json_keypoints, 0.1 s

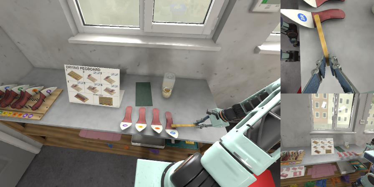R 385 -205 40, 12 41 -90, 98 9 18, 13. Base. Head 6 49. Camera -2 143 762, 66 7 -75, 10 -99 0
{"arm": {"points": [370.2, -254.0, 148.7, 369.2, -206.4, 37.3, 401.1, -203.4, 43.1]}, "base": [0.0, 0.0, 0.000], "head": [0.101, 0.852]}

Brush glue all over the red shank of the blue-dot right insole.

{"arm": {"points": [369.0, -241.4, 146.5, 369.6, -193.3, 35.6, 398.1, -190.6, 40.8]}, "base": [0.0, 0.1, 0.000], "head": [0.098, 0.850]}
